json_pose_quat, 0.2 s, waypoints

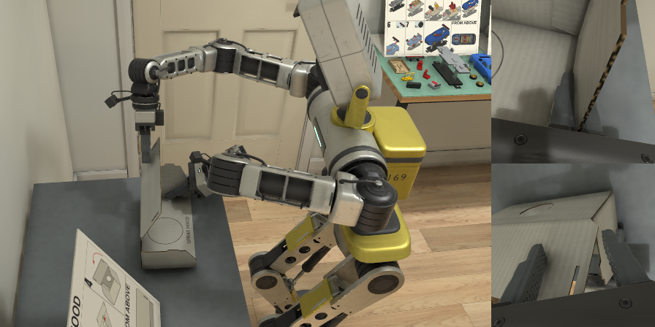R 514 -93 161, 0 42 -91, 1 -91 -42, 58. L 453 -99 17, 82 3 -57, 2 -100 -2, 1. Base. Camera 464 980 1068, -14 -74 -65, -99 11 9
{"right": {"position": [0.514, -0.093, 0.161], "rotation": [0.217, -0.976, -0.007, 0.000], "gripper": 0.058}, "left": {"position": [0.453, -0.099, 0.017], "rotation": [0.013, -0.885, -0.003, -0.465], "gripper": 0.001}, "base": [0.000, 0.000, 0.000]}

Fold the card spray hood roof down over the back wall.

{"right": {"position": [0.504, -0.088, 0.145], "rotation": [0.217, -0.976, -0.010, 0.003]}, "left": {"position": [0.455, -0.099, 0.016], "rotation": [0.014, -0.886, -0.003, -0.463], "gripper": 0.000}}
